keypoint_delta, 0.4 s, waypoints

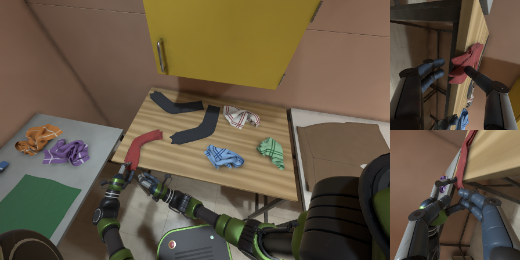R -250 790 285, -79 14 60, 39 87 30, 14, tips 0 -16 146, 12 15 147, -12 16 146. L -337 822 342, 14 48 87, 7 -88 47, 37, tips 0 27 145, 12 -27 146, -12 -28 146. Base. Head -9 54. Camera 1595, 0 81 58, 100 0 0

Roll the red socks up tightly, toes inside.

R500500500497495498501503500t500500500i500501500m500500500 L499502500501498497503479513t500494500i500506499m500506500 B500500500 E500500
